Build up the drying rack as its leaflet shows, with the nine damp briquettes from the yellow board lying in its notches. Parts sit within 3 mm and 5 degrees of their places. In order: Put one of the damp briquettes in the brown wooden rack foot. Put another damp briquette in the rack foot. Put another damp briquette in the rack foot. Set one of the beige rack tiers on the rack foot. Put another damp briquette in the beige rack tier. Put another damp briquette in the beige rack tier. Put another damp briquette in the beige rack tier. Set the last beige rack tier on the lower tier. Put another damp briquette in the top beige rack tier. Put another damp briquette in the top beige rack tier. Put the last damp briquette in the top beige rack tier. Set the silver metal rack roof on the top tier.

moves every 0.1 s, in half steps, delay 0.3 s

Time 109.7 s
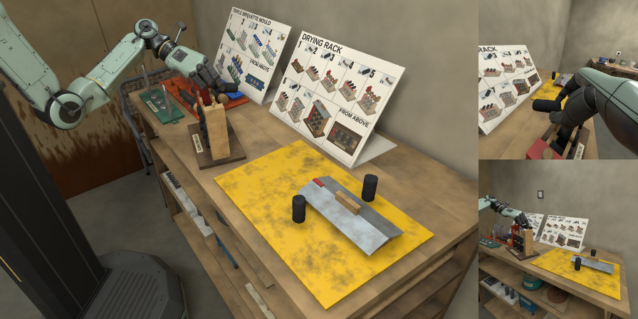C538 R466618496559581509543478413013t520535648i520580650m508554575r486552567e370603446

R450504509517512489500
R471506504508508495500
R489504502503504499500
R497502501
hold
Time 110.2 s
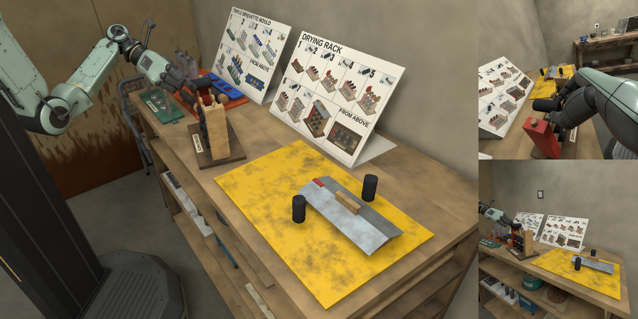C538 R449618499572568514526492404013t520535648i520580650m508554575r486552567e364605443

hold
R500514500
R502530501499502502500
R502534501
R500530500
R498522499
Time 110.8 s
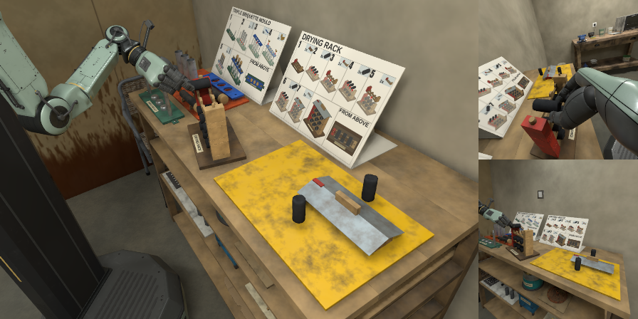C538 R448620499572568514525493404013t520535648i520580650m508554575r486552567e364605443

R500514500t501510498i502489498
R500506500t500503499i500496499
Rt500499500i500501500
hold
Ri500501500
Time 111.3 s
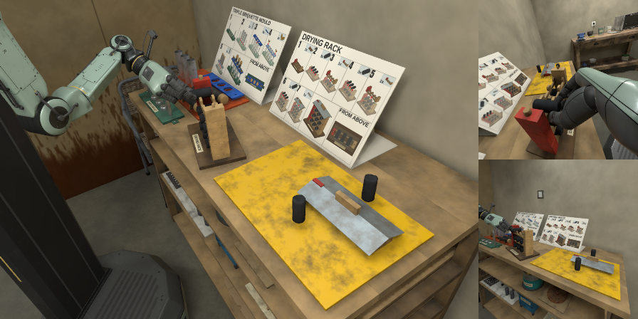C538 R449627500572568513525493403013t520534648i520580650m508554575r486552567e364605442

Rt500499500i500501500
Rt500497500i500502500
Ri500502500
hold
Rt500498500m500499506r500498505
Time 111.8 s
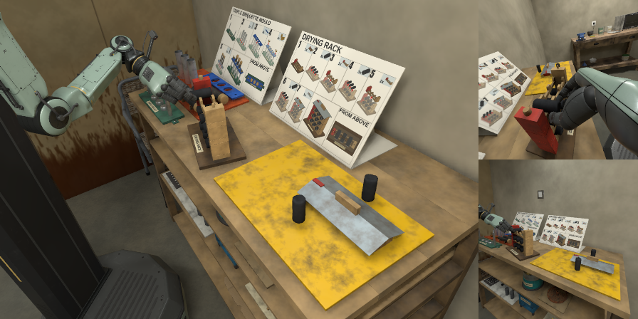C538 R449627500572568513525493403016t519533648i520582650m508554575r486552567e364605442

R498500499t500498500m500498509r500496508
R487498495m500498509r500497508
R476496491m500500507r500499506
R477498476m500500503r500500505
R484500464t500499501m500500503
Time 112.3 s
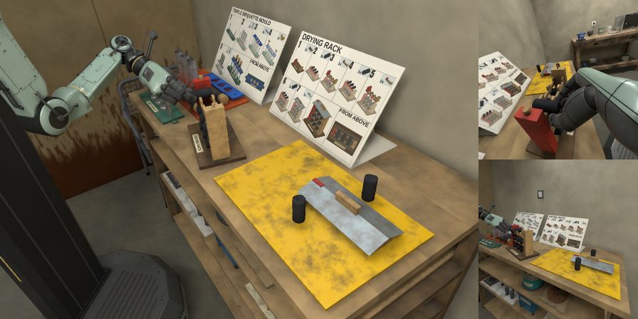C538 R447627499572568513525493403020t519529648i520584650m508552584r487549575e363605442

R499500463m499500503
R514500469
R519500484
R519500501i499500500
R515500506
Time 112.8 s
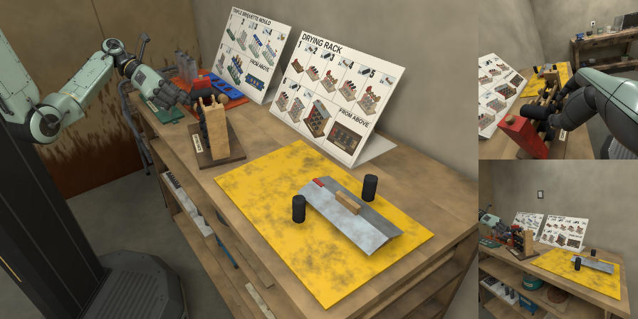C538 R445626491572569513525493403021t519528649i520584650m508552589r486549579e360606434

R511500504
R507500503
R500498500
R489494496
R479486494
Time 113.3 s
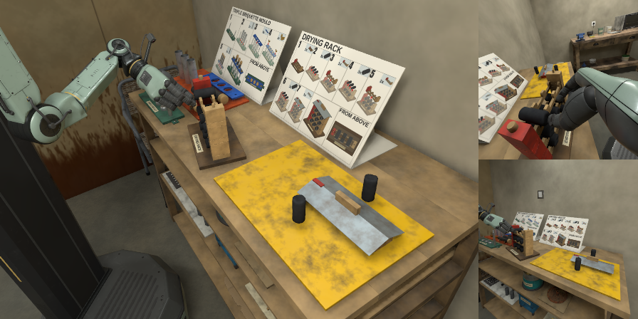C538 R449627491572568513525493403022t519528649i520585650m508552589r486549579e361606436

R476472495
R481460499
R491472501
hold
hold
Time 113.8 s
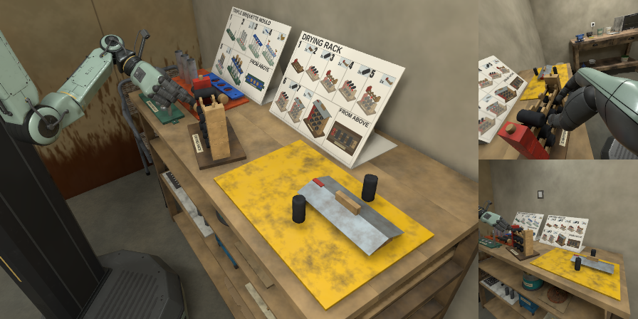C538 R444620490572568513525493403022t519528649i520585650m508552589r486549579e360606434

hold
R503484486499498504500t500499500i500501500
R513468471495496509500t500496500i500504500
R536460443487492517500i500504500
R560458420481488523500
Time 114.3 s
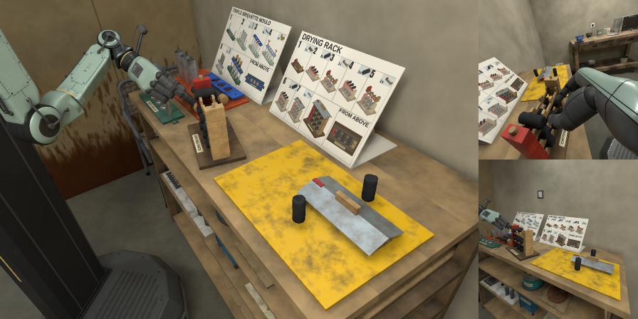C538 R444618490571569513526492404022t519527649i520585650m508552589r486549580e360606434

R569464413478486524500
R570472415478486526500
R570478420476486525500
R572480420475486527500
R572482420474486529500
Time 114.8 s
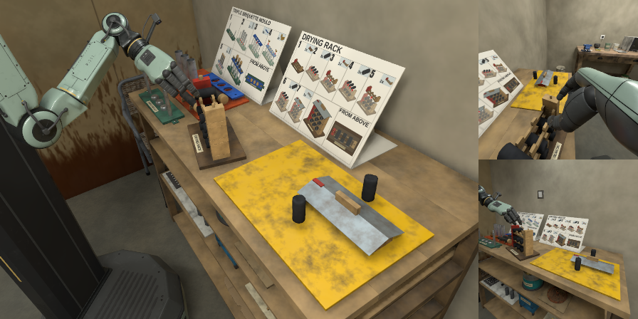C538 R459609469552585508539484409027t519524649i520589650m507552589r486549580e363606433

R578488416471484532500
R585492410468482533500
R592496406467480537500
R596502401464480540500
R597510400464478540500
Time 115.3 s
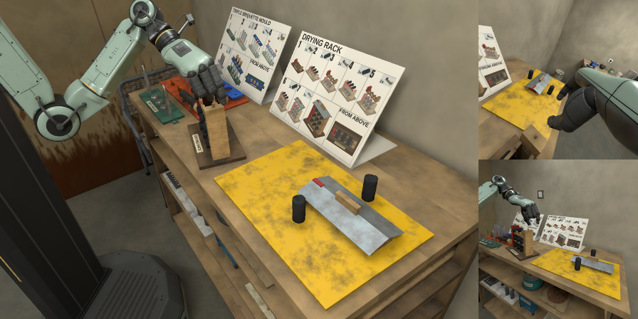C538 R478605445524597491559478422028t519524649i520589650m507552589r486549580e378603438

R597520400466478539500
R591528406468480535500
R580536417471482532500
R571544428474484529500
R560554441478484524500
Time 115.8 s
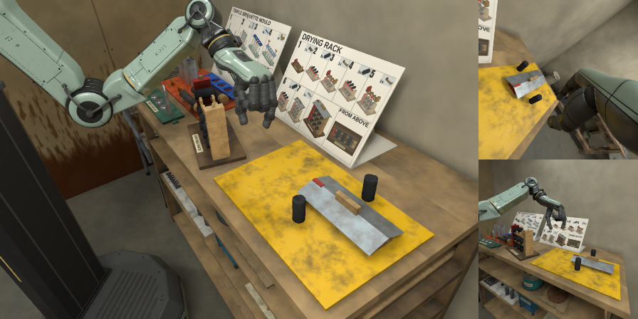C538 R503609416491592462580484443028t519524649i520589650m507552589r486549580e404594437

R550562450480486520500
R541568458483488517500
R532574471486488516500
R521572482487490512500
R512558492491492507500
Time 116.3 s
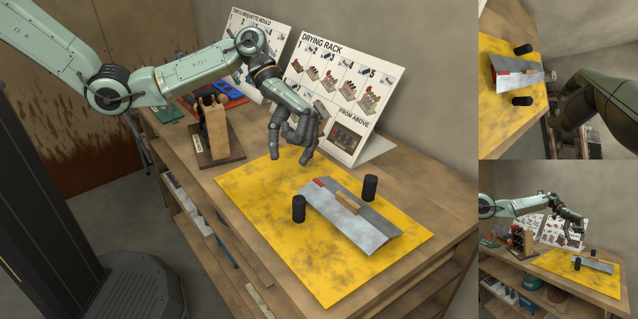C538 R518624399475578442589496455028t519524649i520589650m507552589r486549580e418586433

R504540500494494504500
R499522502
hold
hold
R500502500
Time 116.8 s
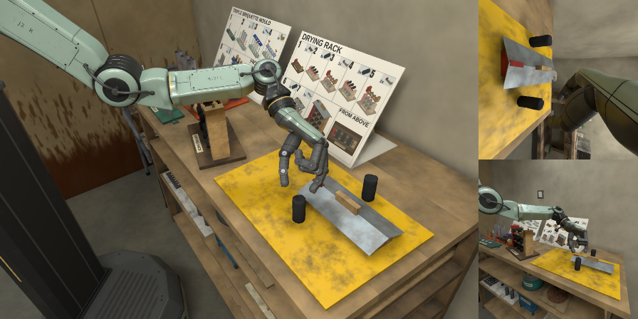C538 R521637396472571435592500461028t519524649i520589650m507552589r486549580e423582434

hold
hold
R500518500
R497536501
R499542502
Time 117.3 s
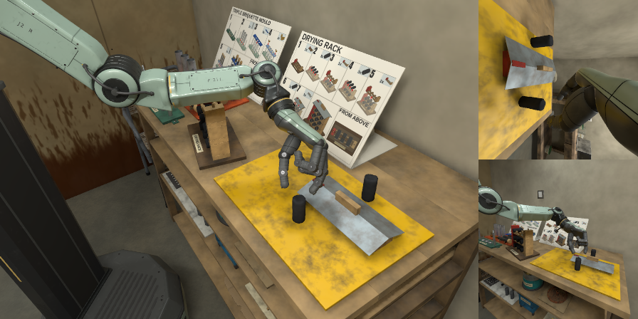C538 R521637396473571435592500461028t519524649i520589650m507552589r486549580e422582434

R502540501
R500530500
R498520499
hold
R500502500
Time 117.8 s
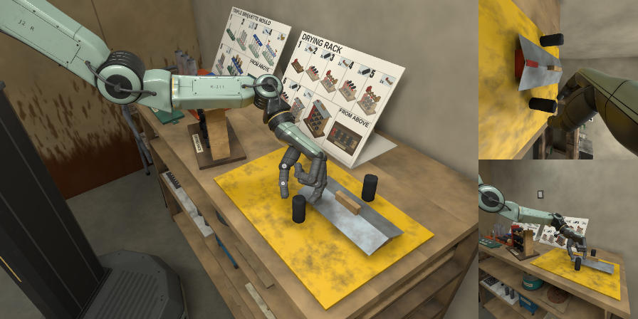C538 R521647396472571435592500461028t519524649i520589650m507552589r486549580e425580434

Rt501504500i500498500
Rt501508500i500495500
Rt500511500i500491500
Rt500506500i501489500
Rt499505500i500494500
Rt500501499i500498499
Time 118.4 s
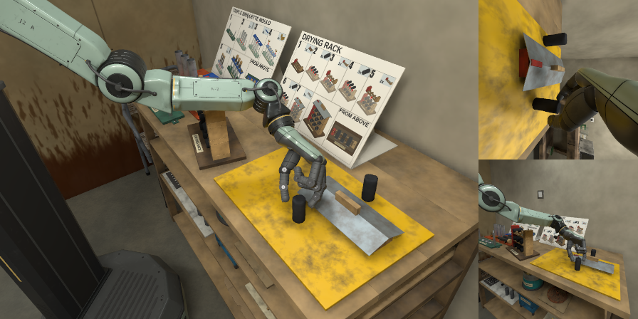C538 R521649396473571435592500461021t520529649i520586650m507552589r486549580e425580434

Rt501508498i501494498m500500499r500500499
Rt502513496i502488497m501500496r500500496
Rt502516495i502485496
Rm500500496r500500496
Rt501514496m500500496r500500497
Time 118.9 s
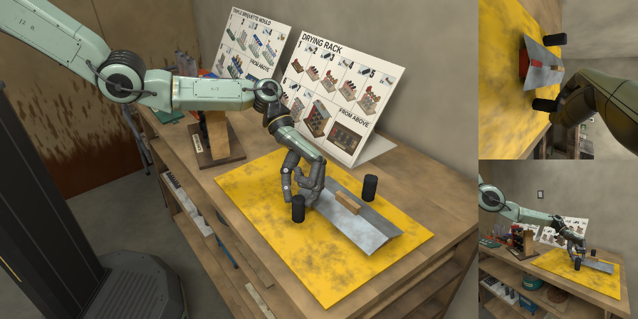C538 R521649396473571435592500461013t519534649i521580650m508552589r486549579e425580434

Rm500500496r500500497
Rm500500496r500501497
R499496502
R499478508m500500496r500501497
R497460518
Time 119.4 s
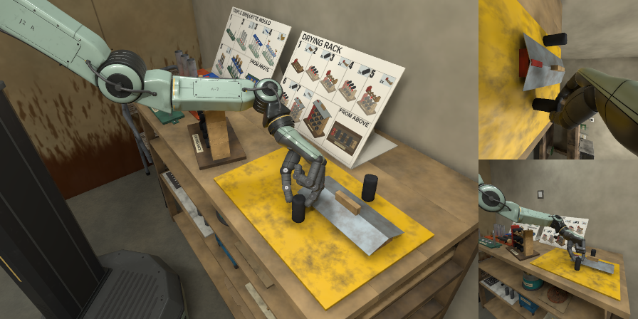C538 R521649396473571435592500461012t520535648i520580650m508552582r487549573e425580434

R491448535507504492500m500501497r500501497
R486442550514508486500
R480442559515510482500
R473444567517512478500m500501499r500501499
R466444573520514475500
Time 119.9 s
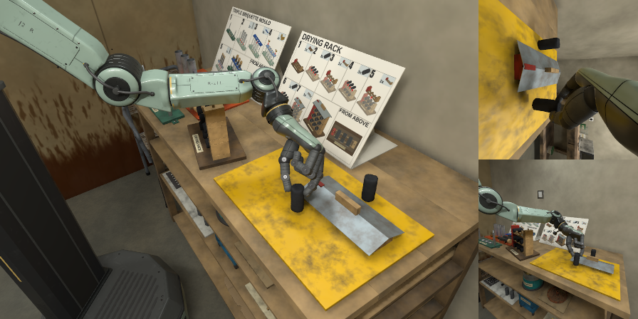C538 R520639402475575438591497459012t520535648i520580650m508553577r486550569e419585436

R461446577523516472500
R452448583526518469500
R444450586530520466500
R432452590534522461500
R421454597537524458500
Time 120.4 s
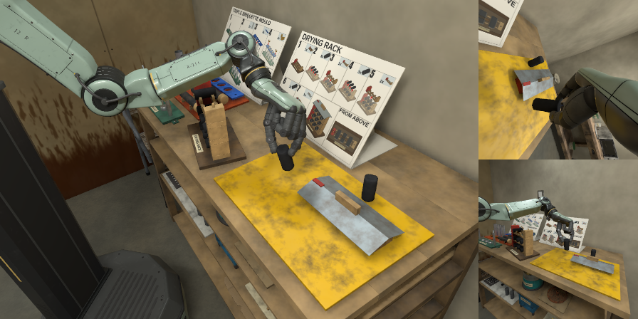C538 R511624423489589457583484447013t520535648i520580650m508554576r486551568e406593440

R412460599538524456500
R403464600540526455500
R400474597540526455500
R402482592537522458500
R405492584533520463500
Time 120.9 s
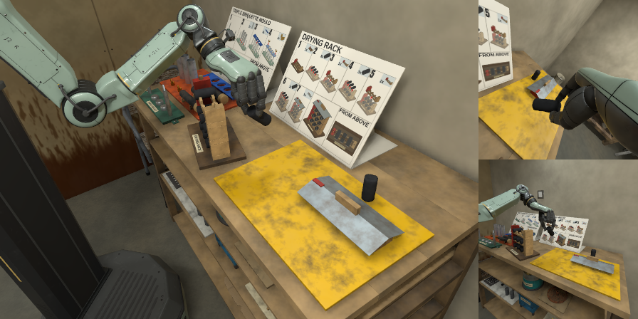C538 R492612450523597488562476425013t520535648i520580650m508554576r486551568e385601442

R407502577530518466500
R411510573528516470500
R416524565525514473500
R425538553522512476500
R448544536517510483500
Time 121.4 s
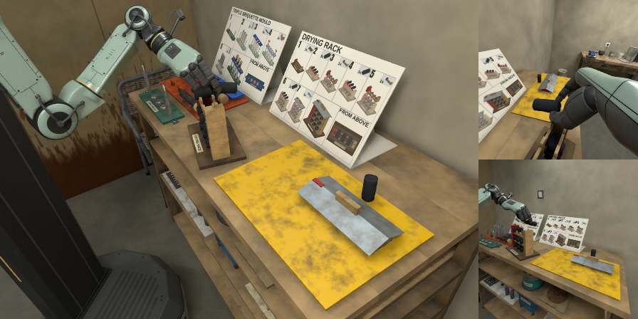C538 R466608475558581509537484408013t519535648i520580650m508554576r486551568e366605438

R473544520511506489500
R491532507506502496500
R497514501
hold
hold
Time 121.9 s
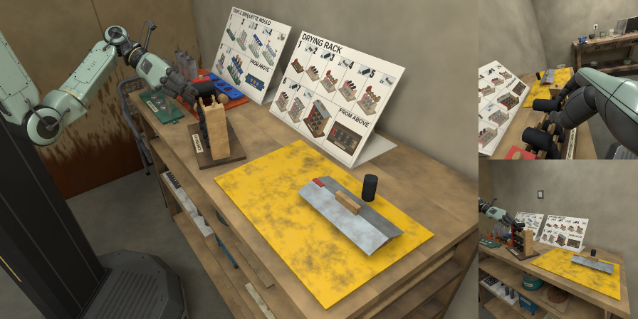C538 R453617486572568514526492404013t519535648i520580650m508554576r486551568e361606433

R500516500501500498500
R499532502501502496500
R499534502
R500530500
R500522500
